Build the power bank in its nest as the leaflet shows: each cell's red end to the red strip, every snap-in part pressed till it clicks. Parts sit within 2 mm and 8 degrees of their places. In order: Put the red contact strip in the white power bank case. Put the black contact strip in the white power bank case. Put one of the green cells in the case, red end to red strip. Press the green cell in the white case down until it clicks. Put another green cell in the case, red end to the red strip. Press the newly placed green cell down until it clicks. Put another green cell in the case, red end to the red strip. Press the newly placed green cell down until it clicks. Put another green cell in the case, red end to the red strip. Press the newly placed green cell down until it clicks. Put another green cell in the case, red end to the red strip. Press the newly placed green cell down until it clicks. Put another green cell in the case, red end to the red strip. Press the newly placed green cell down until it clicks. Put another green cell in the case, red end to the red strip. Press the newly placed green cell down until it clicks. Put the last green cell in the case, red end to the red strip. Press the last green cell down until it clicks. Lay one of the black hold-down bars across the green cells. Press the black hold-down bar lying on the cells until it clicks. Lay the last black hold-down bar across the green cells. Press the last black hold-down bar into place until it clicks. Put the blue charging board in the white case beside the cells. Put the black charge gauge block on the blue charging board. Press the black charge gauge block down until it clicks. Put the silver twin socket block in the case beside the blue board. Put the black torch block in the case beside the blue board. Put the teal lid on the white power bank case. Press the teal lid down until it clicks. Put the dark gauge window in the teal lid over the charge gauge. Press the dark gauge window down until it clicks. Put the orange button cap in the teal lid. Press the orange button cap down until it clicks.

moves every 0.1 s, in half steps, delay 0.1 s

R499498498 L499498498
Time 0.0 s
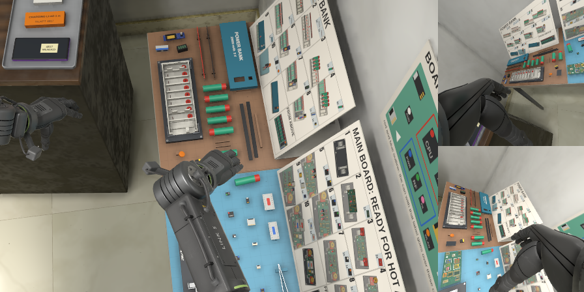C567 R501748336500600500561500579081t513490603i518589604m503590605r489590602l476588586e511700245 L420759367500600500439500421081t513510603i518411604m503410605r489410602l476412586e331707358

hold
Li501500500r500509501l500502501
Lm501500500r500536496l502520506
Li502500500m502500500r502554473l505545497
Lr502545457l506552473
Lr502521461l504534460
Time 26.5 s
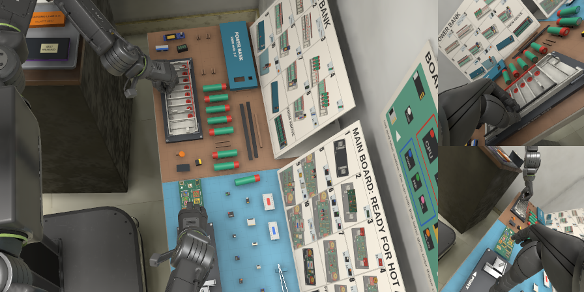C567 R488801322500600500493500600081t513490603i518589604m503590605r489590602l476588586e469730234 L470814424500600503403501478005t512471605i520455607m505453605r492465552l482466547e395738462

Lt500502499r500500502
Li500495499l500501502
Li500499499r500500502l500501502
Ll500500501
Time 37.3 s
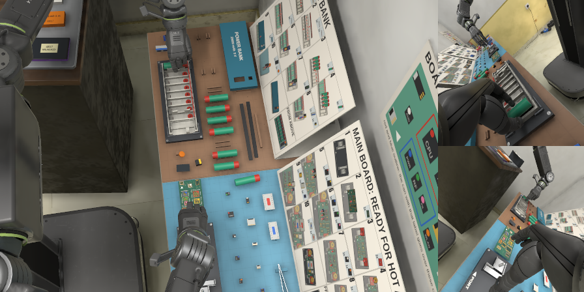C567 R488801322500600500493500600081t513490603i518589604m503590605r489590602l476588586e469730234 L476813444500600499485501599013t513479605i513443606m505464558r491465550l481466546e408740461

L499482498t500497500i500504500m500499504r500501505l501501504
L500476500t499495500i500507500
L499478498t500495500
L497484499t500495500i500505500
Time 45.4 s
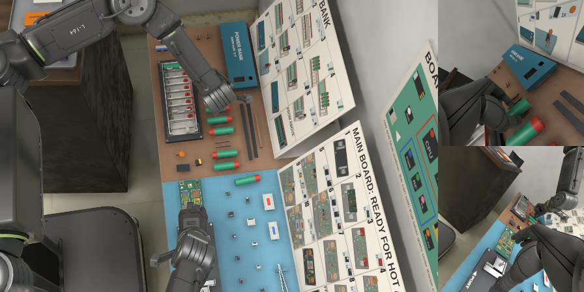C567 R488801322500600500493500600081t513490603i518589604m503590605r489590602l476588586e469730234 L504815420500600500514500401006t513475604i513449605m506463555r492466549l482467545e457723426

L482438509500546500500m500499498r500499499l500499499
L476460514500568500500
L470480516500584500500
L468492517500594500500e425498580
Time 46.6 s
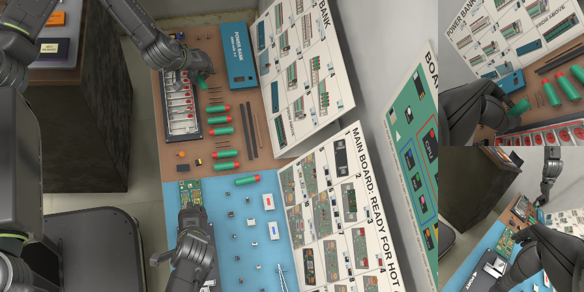C567 R488801322500600500493500600081t513490603i518589604m503590605r489590602l476588586e469730234 L492805427499600500406499465007t513475604i513449605m506462553r491465547l482465543e413728460

L467498523499600498500e409536519
L467498524499598498500e432526510
L469498524498598496500
L471496523498598496500
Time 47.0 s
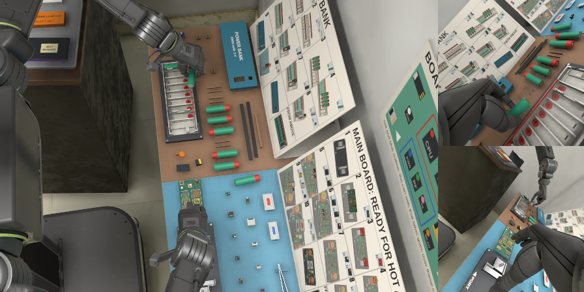C567 R488801322500600500493500600081t513490603i518589604m503590605r489590602l476588586e469730234 L487805430498600501401498513007t513475604i513449605m506462553r491465547l482465543e402733462

L472496520496598497500
L472496520496600497500
L472494516495602498500
L472494516495602498500
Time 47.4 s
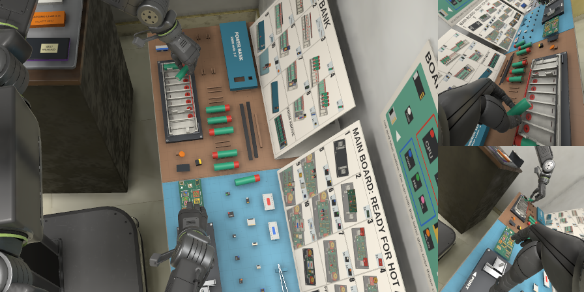C567 R488801322500600500493500600081t513490603i518589604m503590605r489590602l476588586e469730234 L483805434499600502422498562007t513475604i513449605m506462553r491465547l482465543e398734462

L471500514496598500500
L473510513496590500500
L478524510497572499500e549506492
L485532505498550501500e545504492
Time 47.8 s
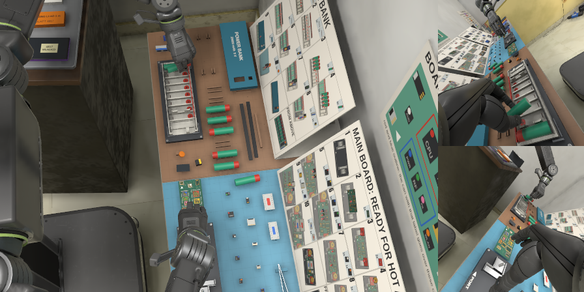C567 R488801322500600500493500600081t513490603i518589604m503590605r489590602l476588586e469730234 L478806437500600501465499594007t512475604i513449605m506462553r491465547l482465543e404735462

L490526503498528501500
hold
hold
hold
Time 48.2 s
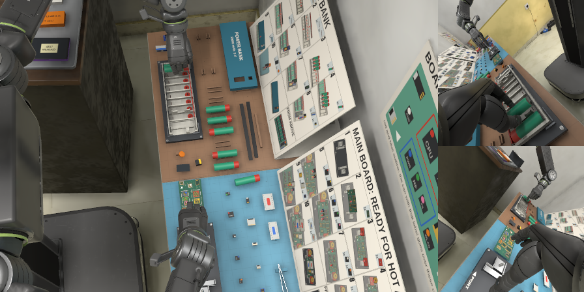C567 R488801322500600500493500600081t513490603i518589604m503590605r489590602l476588586e469730234 L477810438501600500486500599007t512475604i513449605m506462553r491465547l482465543e409735461

hold
hold
L500498496
L499498494
hold
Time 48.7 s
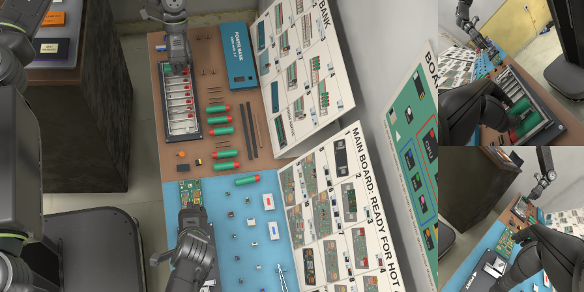C567 R488801322500600500493500600081t513490603i518589604m503590605r489590602l476588586e469730234 L477810438500600500487500599007t512475604i513449605m506462553r491465547l482465543e409735461

hold
L499502498
L499508498
L499514498
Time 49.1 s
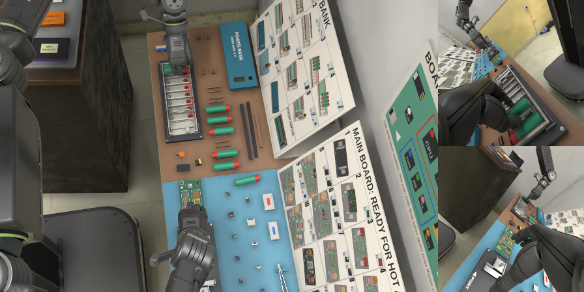C567 R488801322500600500493500600081t513490603i518589604m503590605r489590602l476588586e469730234 L477811438500600500487500599007t512475604i513449605m506462553r491465547l482465543e409736461

L499516498t501488497i502510497
L499512498t500496499i500503499
Lt500501500i500499500
Lt500502500
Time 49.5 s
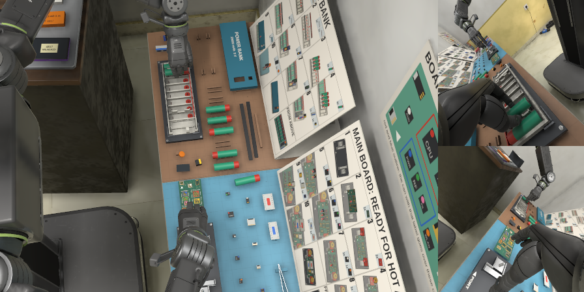C567 R488801322500600500493500600081t513490603i518589604m503590605r489590602l476588586e469730234 L477813438500600500487500599007t512474604i513447605m506462553r491465547l482465543e410736460

L497502499t500503500i500500499
Lt500504500i500499499
Lt500506500i500498499
Lt500506501i500498500
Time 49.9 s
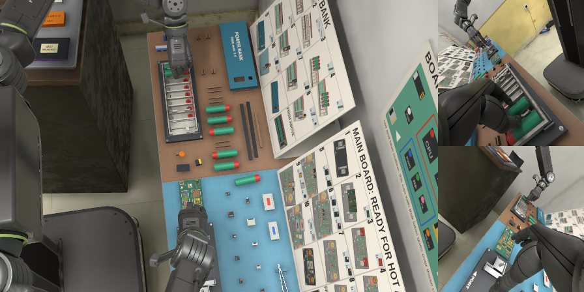C567 R488801322500600500493500600081t513490603i518589604m503590605r489590602l476588586e469730234 L477813437500600500487500599009t512475604i513445605m506462553r491465547l482465543e410736460

L498498501t500507501i500499500
L498490501t500508501
L499482503t500502501i500501500m500502510r500502508l501502507
L499478503t500503501i500503501
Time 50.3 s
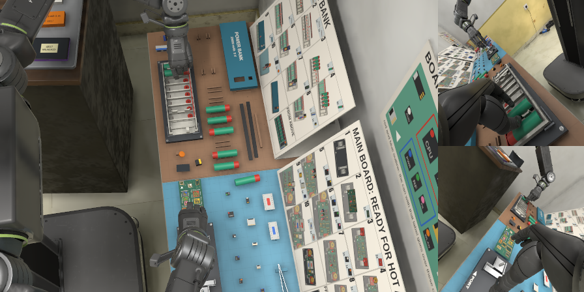C567 R488801322500600500493500600081t513490603i518589604m503590605r489590602l476588586e469730234 L477813437500600500487500599011t513476604i513444605m506462553r491465547l482465543e410736460

L499478503
Li500504500
Lt500497499
Lt501492498i501507498m500500499l500500499
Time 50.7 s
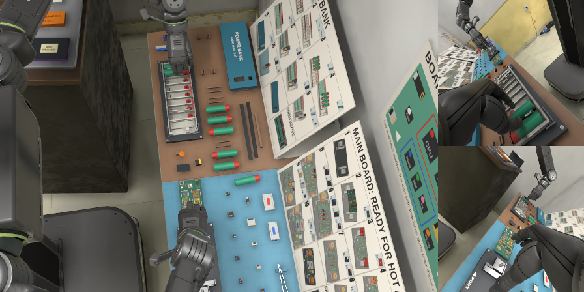C567 R488801322500600500493500600081t513490603i518589604m503590605r489590602l476588586e469730234 L477810438500600500487500599011t512479605i513447605m506464562r491466555l482467550e409736461

Lt500495500i500505500m499500500l500501500
hold
Lt500499501i500502501m500500501l500500501
Lt500497500i501504500
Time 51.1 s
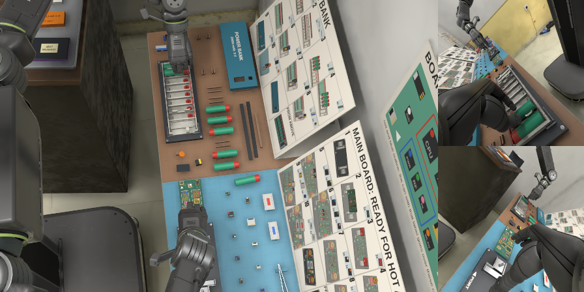C567 R488801322500600500493500600081t513490603i518589604m503590605r489590602l476588586e469730234 L477810438500600500487500599003t513473604i513452605m505464562r491467555l482468550e409736461

L499498498t500496500i501505500
Lt500496500i501505499
Lt500496500
Lt500496500
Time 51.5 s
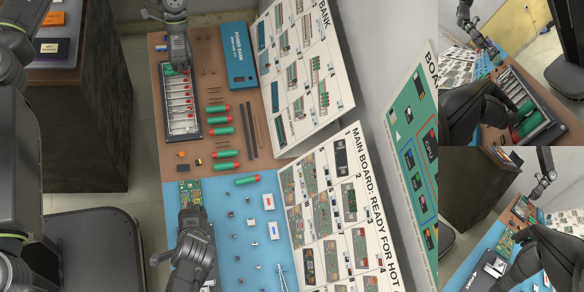C567 R488801322500600500493500600081t513490603i518589604m503590605r489590602l476588586e469730234 L477810438500600500487500599000t513469604i514458605m505464563r491467555l482467550e409736461

Lt500496500
L497506499t500495500
L497516499t500497499
L499522498t500495498i500504499m500500498r500500499l500500498
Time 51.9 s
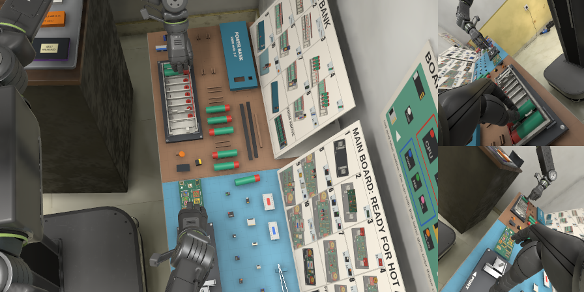C567 R488801322500600500493500600081t513490603i518589604m503590605r489590602l476588586e469730234 L477811438500600500486500599000t513466605i514457605m505464563r491467555l482467550e410736461

L498524496t501493497i501507497r500500498
L497522499501500502500t501492497i501509497m500500497l501500498
Lm500500497r500500498l501500498
Lr500499498
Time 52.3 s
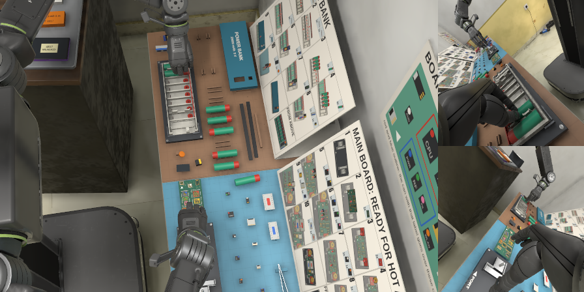C567 R488801322500600500493500600081t513490603i518589604m503590605r489590602l476588586e469730234 L477812438500600500486500599000t512467604i514457605m505464560r491467553l482467548e411737460

Lm500500498
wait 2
L498490501r500500499l500499499
L499470498t501492498i501507498
L510456489t501497499i501502499m500500501r500500501l500499500
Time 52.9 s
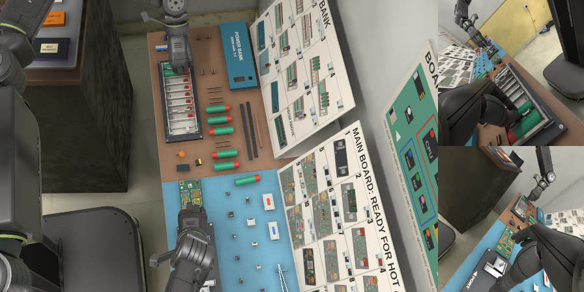C567 R488801322500600500493500600081t513490603i518589604m503590605r489590602l476588586e469730234 L477812438500600500486500599000t512466604i514458605m505464558r491466551l482467547e411737460

L526454470t500506500i499492500m500500503l500500501
L550466443t500511500i498485500m500500504l500500502e549486487
L576480417t500511500m500500504r500500502e584488476
L595492401i499490500m500500502e600492463
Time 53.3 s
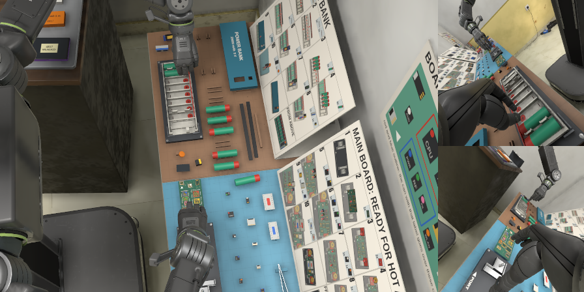C567 R487801322500600500493500600081t513490603i518589604m503590605r489590602l476588586e469730234 L482806433500600500487500599004t512473604i513450605m505464561r491466553l482466548e412735460

L603498391r500500502l500500501e613496453
L606498387
L604498388
L591502399r500500501
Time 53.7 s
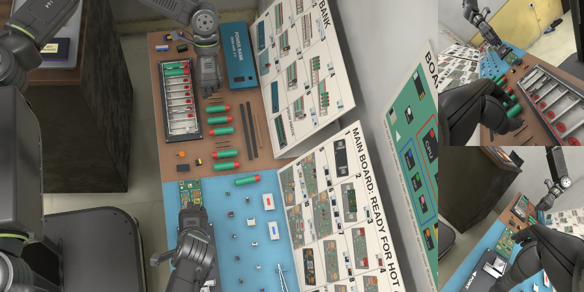C567 R488801322500600500493500600081t513490603i518589604m503590605r489590602l476588586e469730234 L498806416499600500487500599013t512478604i513443605m506464562r491466555l482466549e429734453

L574510418
L547524446
L524534471
L507528488
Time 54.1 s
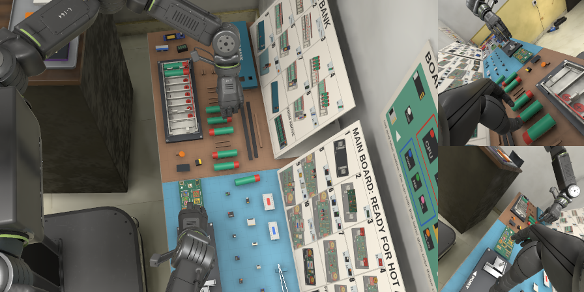C567 R488801322500600500493500600081t513490603i518589604m503590605r489590602l476588586e469730234 L510808404499600500487500599013t512479604i513443605m506464562r491466555l482466549e442736444

hold
L499506498
hold
hold
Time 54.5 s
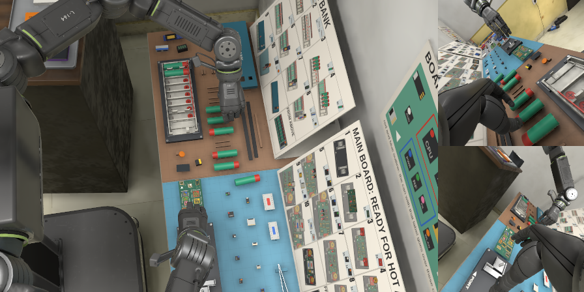C567 R488801322500600500493500600081t513490603i518589604m503590605r489590602l476588586e469730234 L510811403499600500487500599013t512479604i513443605m506464562r491466555l482466549e444739442

hold
L484498499499500498500e492490506
L472498498
L472498498
L479500499
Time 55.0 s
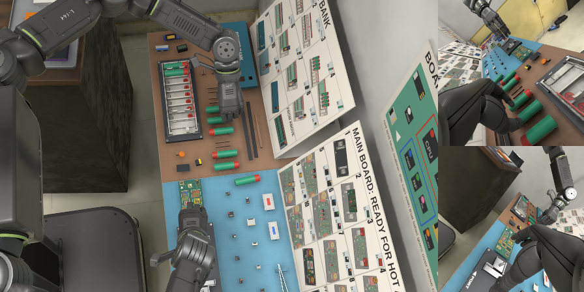C567 R488801322500600500493500600081t513490603i518589604m503590605r489590602l476588586e469729234 L509811403500600500487500599013t512479604i513443605m506464562r491466555l482466549e443738443

L488508499
L493520499
L497532499
L497536499t500497500i500503500l501501501
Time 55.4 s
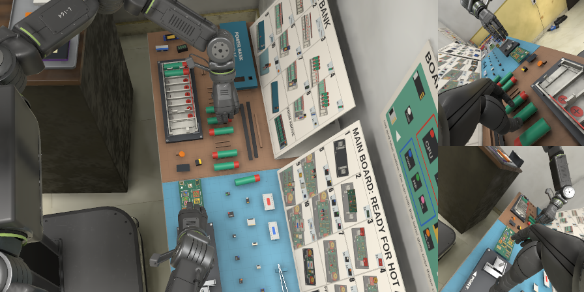C567 R488801322500600500493500600081t513490603i518589604m503590605r489590602l476588586e469729234 L507813403500600500487500599013t512479604i513443605m506464562r491466555l482466549e441739444

L497530499t500495500i500505500
L497520499t500495500i500505500
Lt500496500i500505500
Lt500501500i501505500
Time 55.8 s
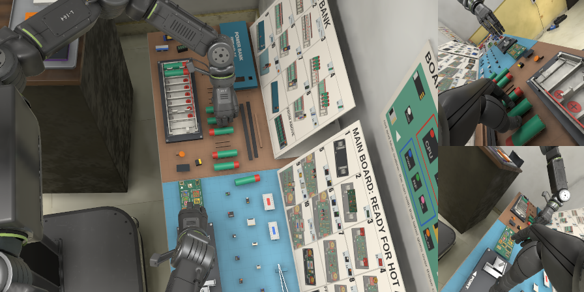C567 R488801322500600500493500600081t513490603i518589604m503590605r489590602l476588586e469729234 L507817403500600499486501599008t512476605i513447606m506464562r492466556l482467550e442741444

Lt501495498i501505498
Lt501488496i502510496m500500498r500500498l500500498
Lt502483495i502514495m500500497
L497500499i502513495r500500497
Lm500500497l501500498
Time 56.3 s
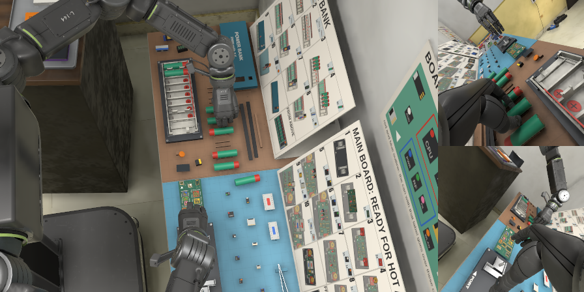C567 R488801322500600500493500600081t513490603i518589604m503590605r489590602l476588586e469729234 L507818403500600500486500599006t513475604i513449605m506464561r492466554l482467549e442741443

Lm500500497r500500498
Lr500500498l501500498
Lm500500497r500500498l500500498
L497496499
L497480499m500500497r500500498l500500498
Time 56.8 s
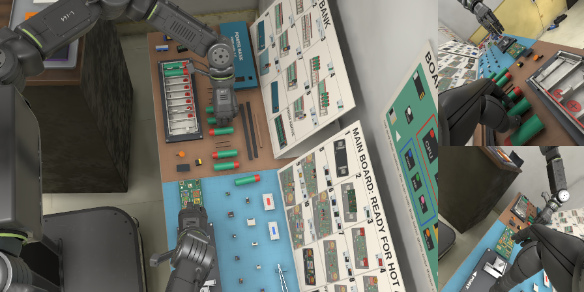C567 R488801322500600500493500600081t513490603i518589604m503590605r489590602l476588586e469729234 L507818403500600500486500599006t513475604i513449605m506464557r492466551l483467546e442741443

L497458499
L494434505
L483424515m500499499r500499498l500499499e477456522
L459438540
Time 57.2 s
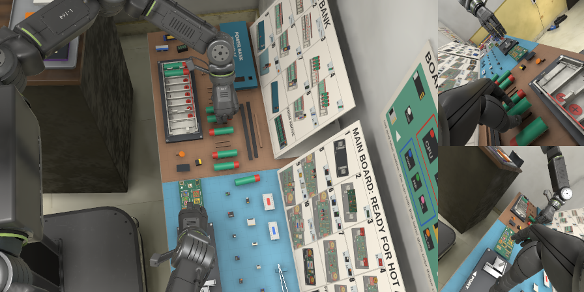C567 R488801322500600500493500600081t513490603i518589604m503590605r489590602l476588586e469729234 L506813403500600500487501599006t513474604i513449605m506464554r492466549l482467544e441739445

L436462562
L414482583
L400492597
L394496602e394496551
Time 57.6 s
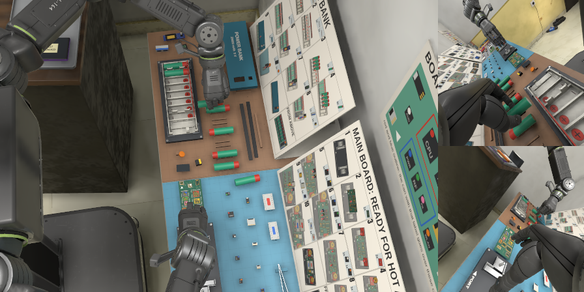C567 R488801322500600500493500600081t513490603i518589604m503590605r489590602l476588586e469729234 L499805411501600500486500599006t513474604i513449605m506463553r492465548l482466543e431734452

L395500601e397498540
L410506585501502502500
L430516567
L455526541
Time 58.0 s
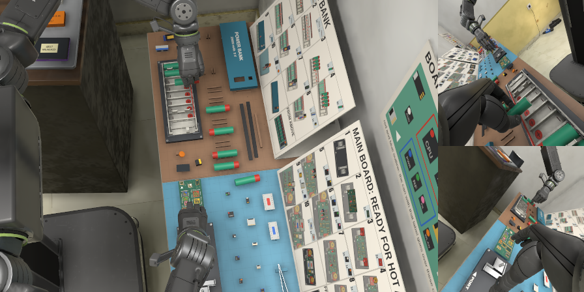C567 R488801322500600500493500600081t513490603i518589604m503590605r489590602l476588586e469730234 L483805427501600500486501599006t513474604i513449605m506463553r492465548l482466543e414734459

L475534521
L488528508
hold
hold
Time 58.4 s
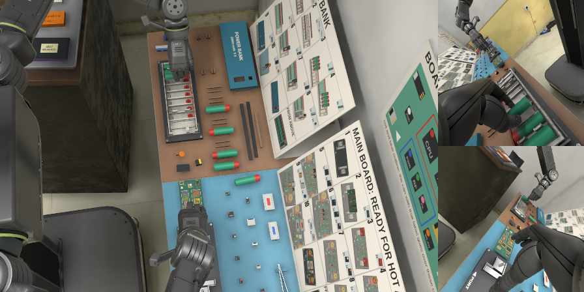C567 R488801322500600500493500600081t513490603i518589604m503590605r489590602l476588586e469730234 L478810433500600500487500599006t513474604i513449605m506463553r492465548l482466543e410735460

hold
hold
L499502498
L499506498
L499512498
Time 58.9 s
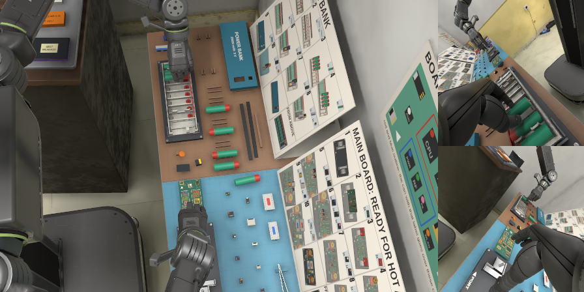C567 R488801322500600500493500600081t513490603i518589604m503590605r489590602l476588586e469730234 L477811433500600500487500599006t513474604i513449605m506463553r492465548l482466543e411735460

L497514499t501489497i502510497r500499499l500499500
L497512499t500496499i500504499r500499500
Lt500501500i500499500r500501500l500501500
L497504499t500502500i500499500r500501500l500501500
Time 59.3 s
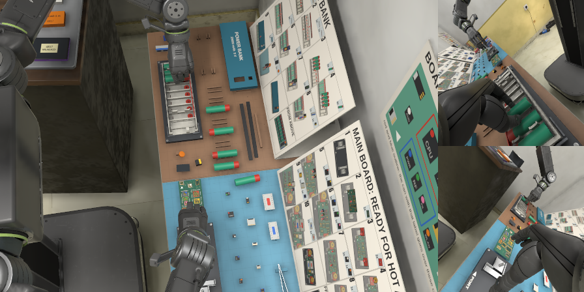C567 R488801322500600500493500600081t513490603i518589604m503590605r489590602l476588586e469730234 L478813433500600500487500599006t513474604i513448605m506463553r492465547l482465543e411736460

Lt500503500i500499499
Lt500504500i500499499
Lt500505501
Lt500506501
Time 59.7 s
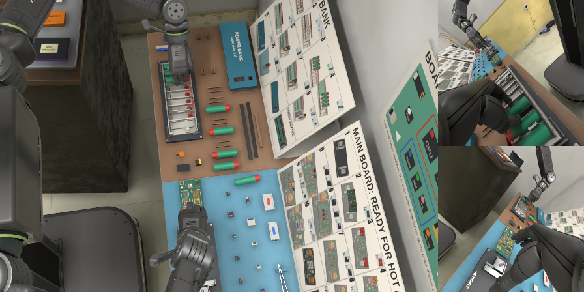C567 R488801322500600500493500600081t513490603i518589604m503590605r489590602l476588586e469730234 L477813432500600500487500599008t513474603i513445605m506463553r492466548l482466543e412736460

L498498501t500507501
L498492501t500508501
L499484503t500505502i500500501m499501509r500500508l501501507
L499478503t500504501i500502501
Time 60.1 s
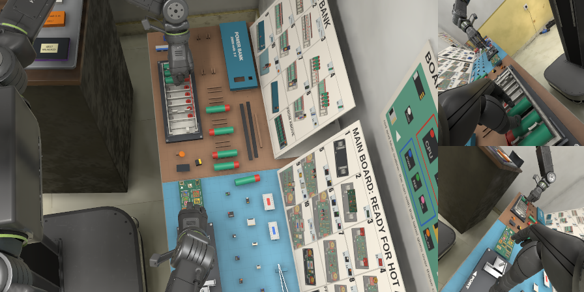C567 R488801322500600500493500600081t513490603i518589604m503590605r489590602l476588586e469730234 L478813432500600500487500599009t513475603i513445605m506463553r492466548l482466543e411736460

L499478503t500502501i500503501
L498484501i500505500
Lt500495499i500504499
Lt500489498i501508498m500500499r500500499l500500499
